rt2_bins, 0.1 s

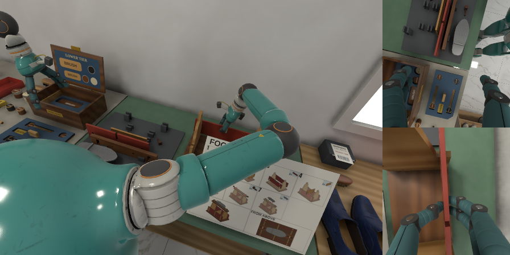R 558 -428 115, 15 22 -96, 97 -21 10, 1, tips 0 -11 144, 12 8 146, -12 7 146. L 424 248 271, 1 -26 -97, -100 1 -1, 126, tips 0 75 145, 12 -74 147, -12 -74 147. Base. Camera -151 -279 711, 75 0 -66, 9 -99 11

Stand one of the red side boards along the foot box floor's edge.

0 128 128 123 128 128 128 255 128 128 128 128 128 128 128 128 128 128 128 128 128 128 128 0 128 128 128 128 128 128 128 128 128 128 128 128
